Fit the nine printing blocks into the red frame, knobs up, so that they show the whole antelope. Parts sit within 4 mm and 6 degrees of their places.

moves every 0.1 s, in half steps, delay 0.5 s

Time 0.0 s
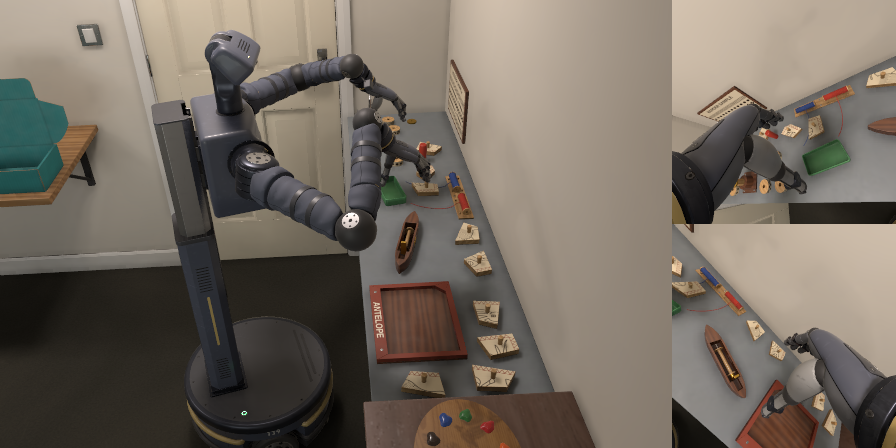C536 R533726618500600500596500528096t515488623i521606624m504606625r487607622l472604602e499710537 L527729713500600500404500472096t515512623i521394624m504394625r487393622l472396602e456709765

hold
B500500498
B500500492
B500500483
B500500473
R499500496 L501500496 B500500465
B500500457
B500500450
B500500444
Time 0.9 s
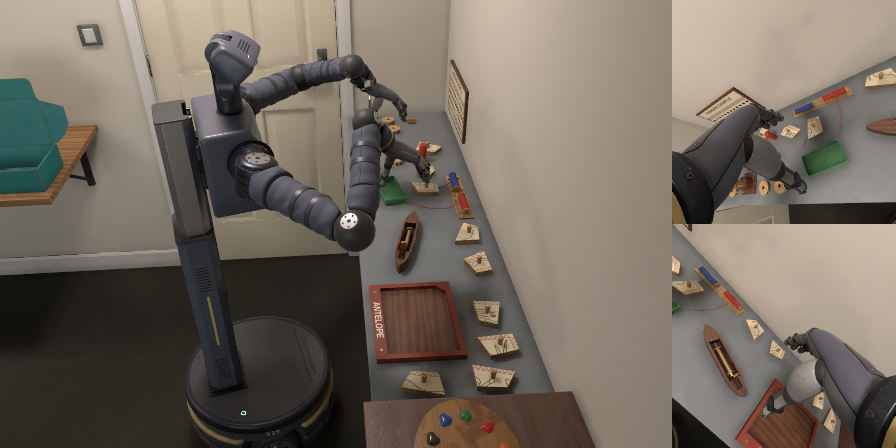C536 R532726614500600500597500525096t515488623i521606624m504606625r487607622l472604602e497710535 L529729709500600500403500475096t515512623i521394624m504394625r487393622l472396602e459709764

L501498498 B500500438
B500500432
R499500498 B500500427
B500500423
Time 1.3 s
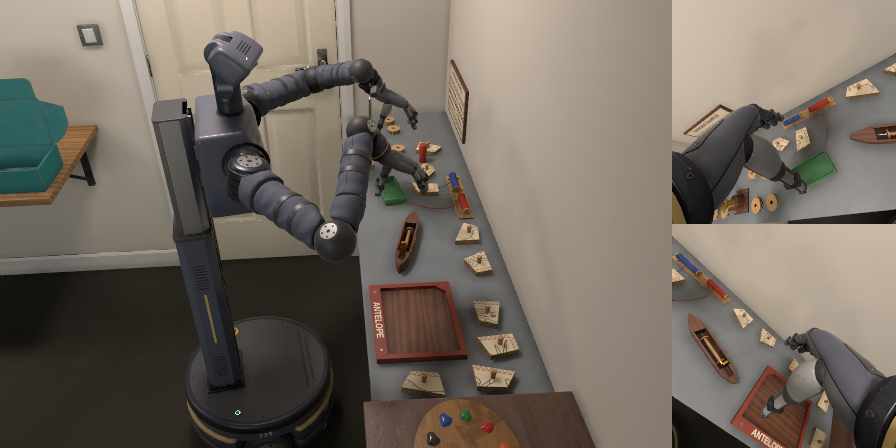C536 R527726597500600500599500512096t515488623i521606624m504606625r487607622l472604602e483710524 L537729692500600500401500488096t515512623i521394624m504394625r487393622l472396602e473709756

B500500420
L498500499 B500500418
B500500416
B500500415
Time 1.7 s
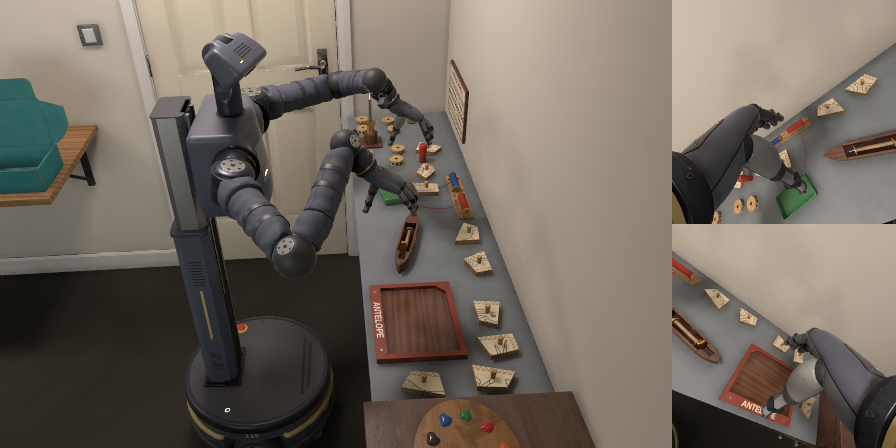C536 R517727576500600500600500495096t515488623i521606624m504606625r487607622l472604602e458710511 L544729667500600500400500505096t515512623i521394624m504394625r487393622l472396602e495709740

B500500415
B500500417
B500500419
B500500422
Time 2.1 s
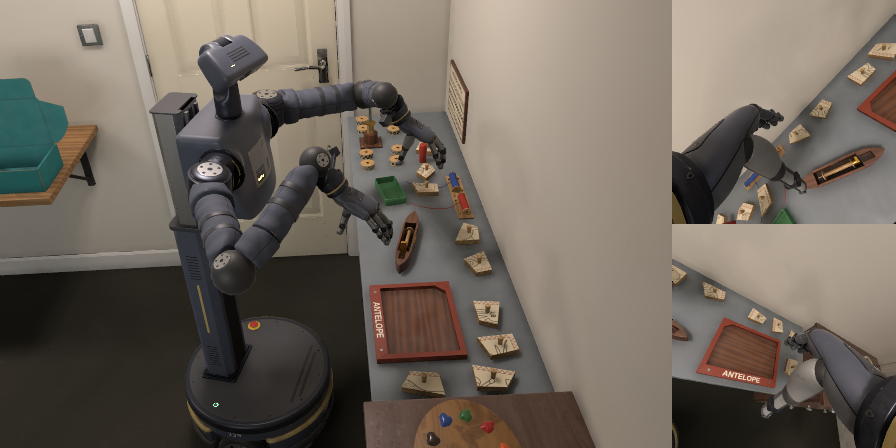C536 R495727548500600500595500468096t515488623i521606624m504606625r487607622l472604602e425710502 L546729629500600500405500532096t515512623i521394624m504394625r487393622l472396602e516709716

B500500426
B500500431
B500500436
B500500442
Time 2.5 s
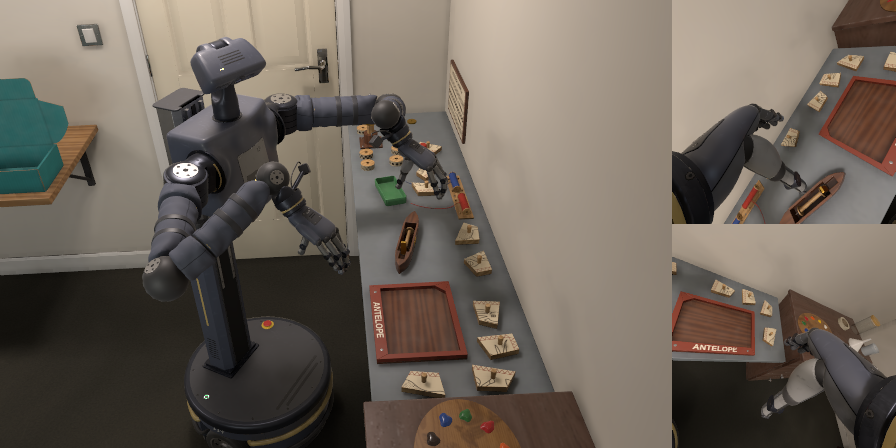C536 R473727531500600500586500448096t515488623i521606624m504606625r487607622l472604602e390710501 L540729598500600500414500552096t515512623i521394624m504394625r487393622l472396602e531709686

B500500449
L501500502 B500500457
R502500501 B500500464
B500500472
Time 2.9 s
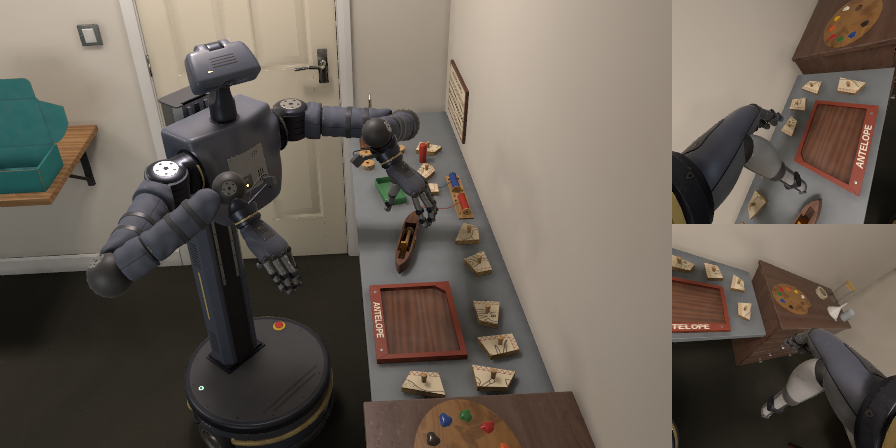C536 R446727518500600500571500430096t515488623i521606624m504606625r487607622l472604602e362710507 L527729569500600500429500570096t515512623i521394624m504394625r487393622l472396602e538709659

L501500502 B500500481
R502498501 B500500490
R503498503 L503500503 B503500497
B514500500
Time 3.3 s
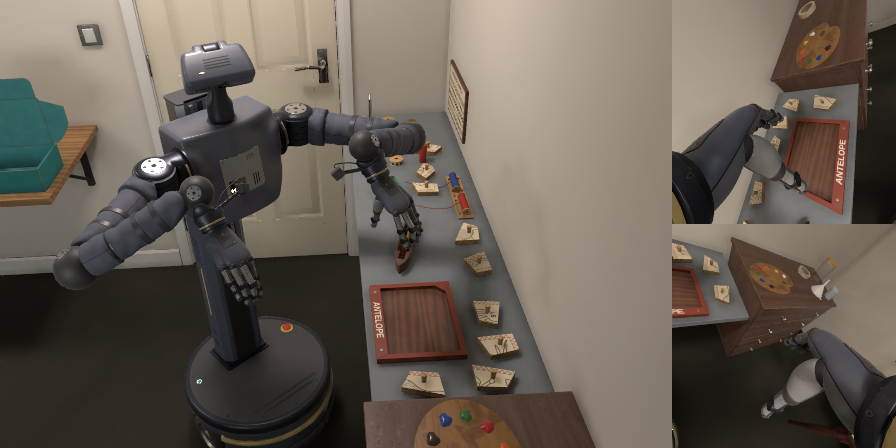C536 R431727514500600500562500422096t515488623i521606624m504606625r487607622l472604602e344710514 L517729554500600500438500578096t515512623i521394624m504394625r487393622l472396602e539709641

B529500500
B544500500
B553500500
L504504493 B556500500
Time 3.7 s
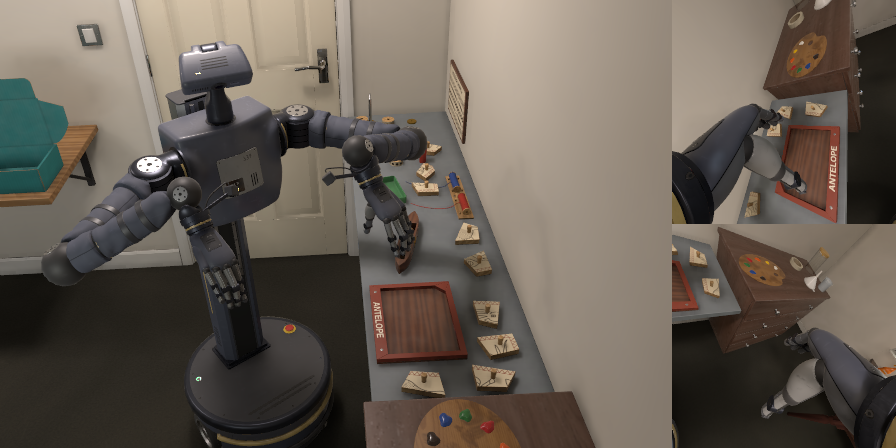C536 R428726513500600500560500420096t515488623i521606624m504606625r487607622l472604602e340710516 L515729551500600500440500580096t515512623i521394624m504394625r487393622l472396602e539710636

B553500500
B544500500
B530500500
B513500500
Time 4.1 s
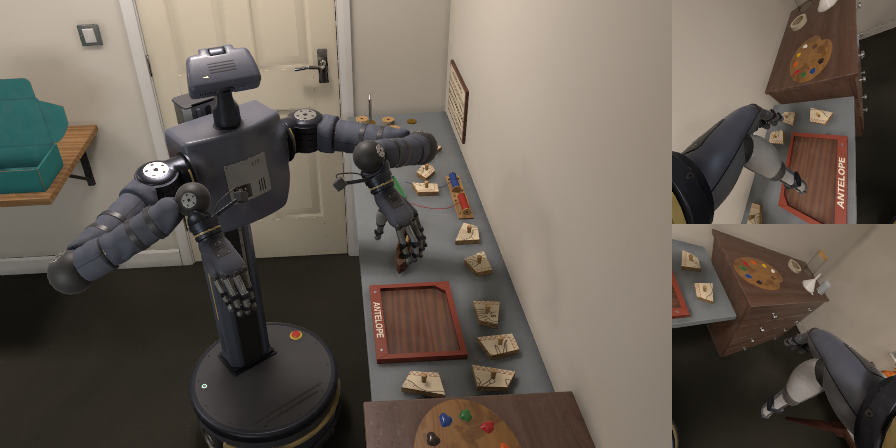C536 R440727497500600500560500420096t515488623i521606624m504606625r487607622l472604602e350710503 L527729535500600500440500580096t515512623i521394624m504394625r487393622l472396602e549710623

B502500505
B499500515
B499500528
R507502498 L506502500 B500500540
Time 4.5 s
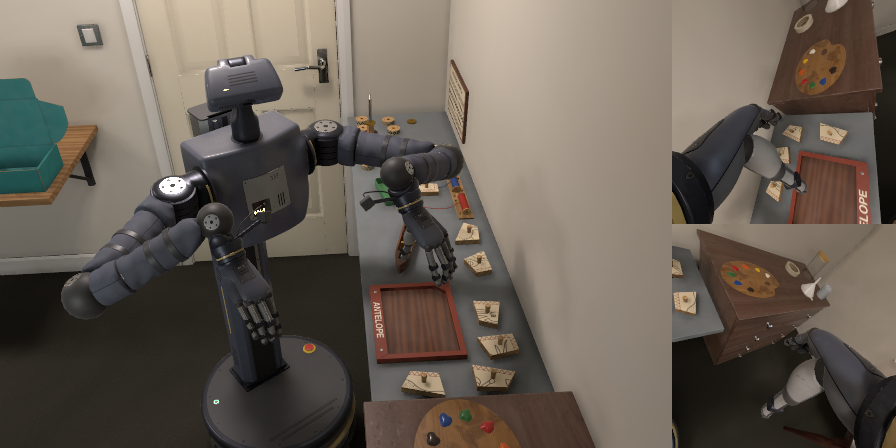C536 R450727484500600500560501420096t515488623i521606624m504606625r487607622l472604602e362710488 L537729522500600501440499580096t515512623i521394624m504394625r487393622l472396602e561709608

B500500550
R504500501 B501500559
L499498504 B500500567
R499498504 L499498504 B500500573
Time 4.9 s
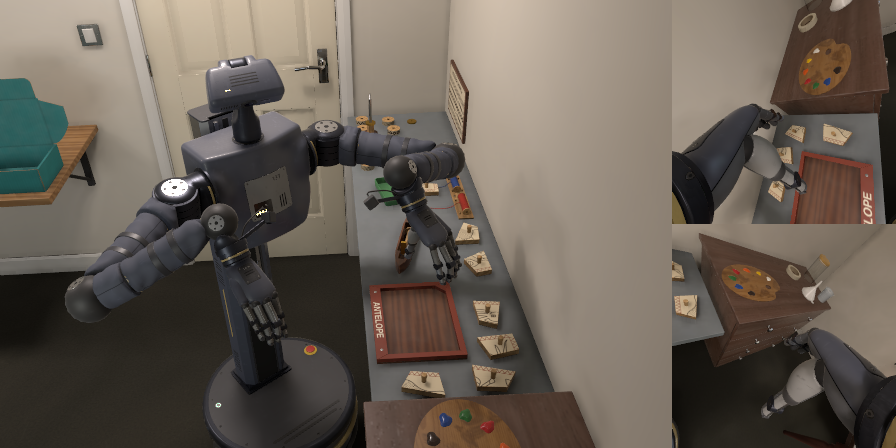C536 R454726486500600500563500422096t515488623i521606624m504606625r487607622l472604602e367710485 L539728527500600500437500577096t515512623i521394624m504394625r487393622l472396602e561709613

L501500502 B500500577
R502500501 B500500579
R502500501 B500500579
B500500578
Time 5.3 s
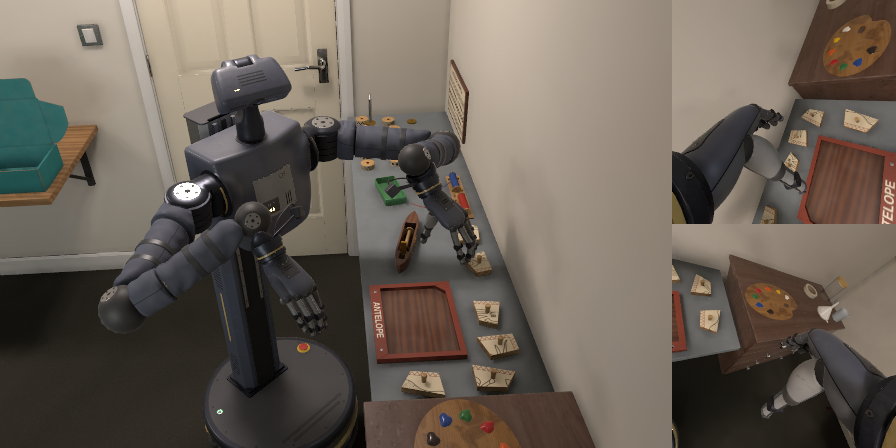C536 R476726492500600500575500434096t515488623i521606624m504606625r487607622l472604602e389710477 L553729547500600500425500566096t515512623i521394624m504394625r487393622l472396602e559709635

B500500575
B500500570
B500500562
B500500553
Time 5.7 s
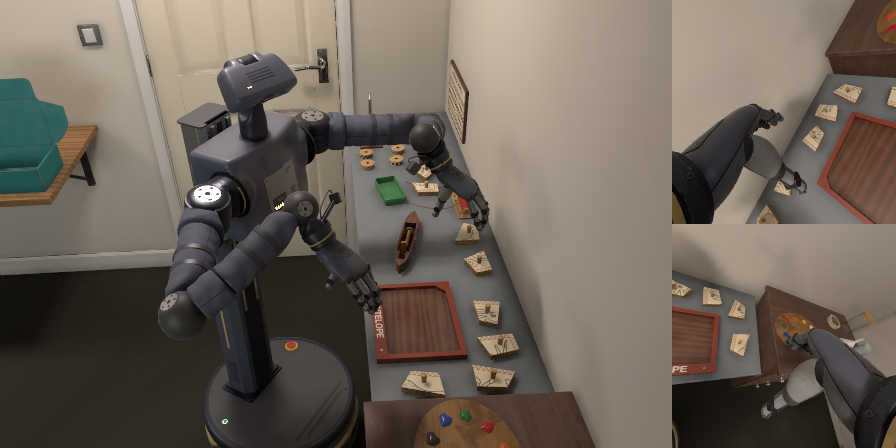C536 R502727506500600500588500453096t515488623i521606624m504606625r487607622l472604602e422710472 L565729578500600500412500547096t515512623i521394624m504394625r487393622l472396602e550710666

B500500543
R497500497 L499500498 B500500533
B500500521
L499500496 B500500510
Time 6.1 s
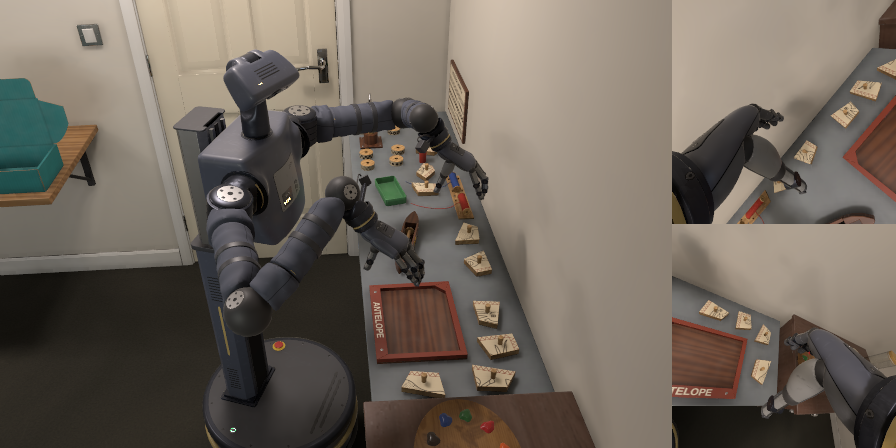C536 R524726526500600500597500475096t515488623i521606624m504606625r487607622l472604602e451710474 L569729611500600500403500525096t515512623i521394624m504394625r487393622l472396602e536710690

R499500498
hold
hold
hold
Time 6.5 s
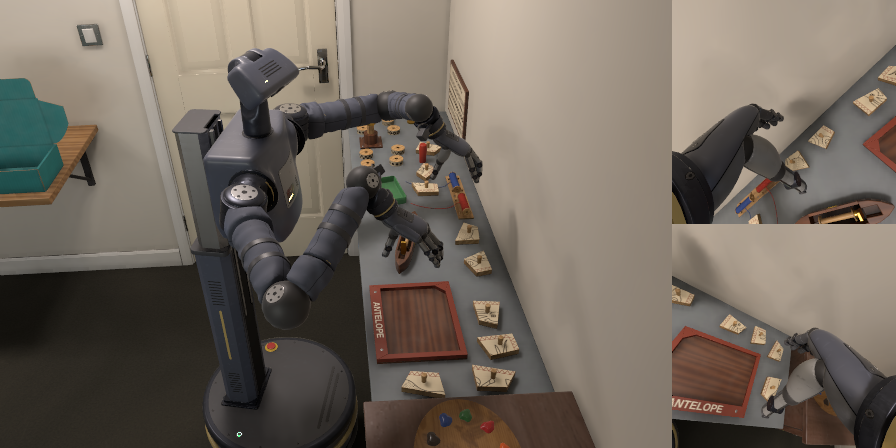C536 R531726535500600500599500483096t515488623i521606624m504606625r487607622l472604602e465710477 L568729623500600500401500517096t515512623i521394624m504394625r487393622l472396602e528710701

hold
Li499500500m500505500r500501500
Li497500500m500529496r500518501l500505503
Li496500500m501553477r501548490l503533506
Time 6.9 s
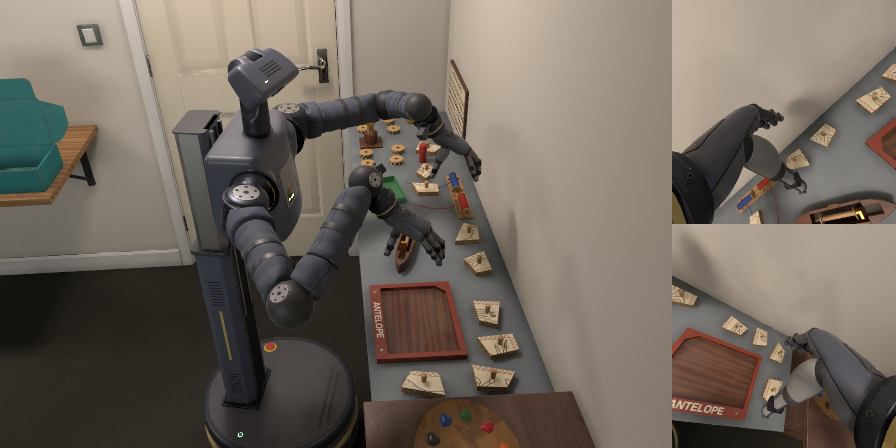C536 R531727535500600500599500483096t515488623i521606624m504606625r487607622l472604602e465710477 L568729623500600500401500517096t515512623i521394624m504394625r487393622l472396602e527710701

Li495500500m502553460r502563461l507560489
Lm502531455r502544449l507558460
Lm501511471r501518458l502530455
Lm500501489r501502480l501505469
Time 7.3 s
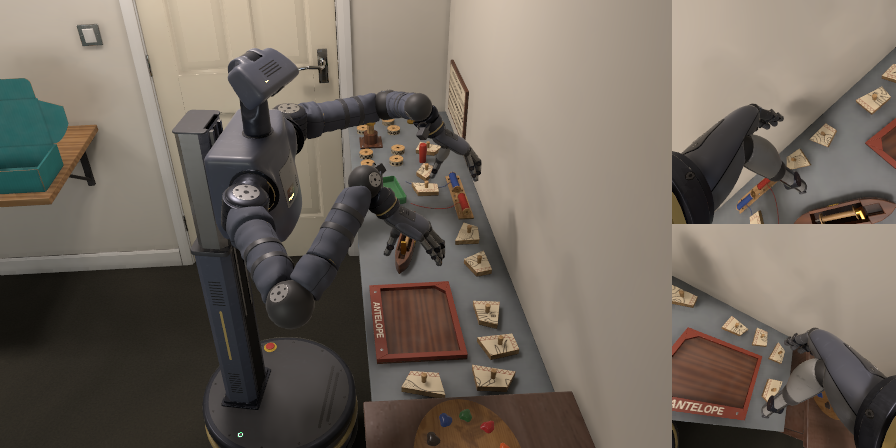C536 R531727535500600500599500483096t515488623i521606624m504606625r487607622l472604602e465710477 L568729623500600500401500517096t515512623i520394624m504403625r488398622l472397603e527710701

Lm500501497l501499491
Ll501501497
Lr500500499l500500498
Rm500499500
